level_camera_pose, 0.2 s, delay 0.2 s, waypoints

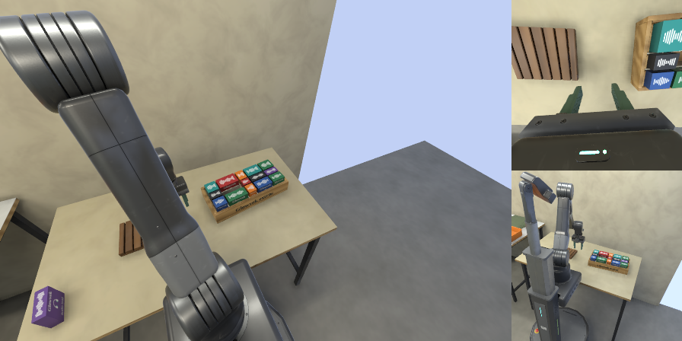R -290 626 452, 1 100 1, 86 -1 52, 55. Base. Camera 769, 0 70 72, 100 0 0
R427657363501600501586499552055 B500500500

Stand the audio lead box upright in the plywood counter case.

R395657335500600500585500553055
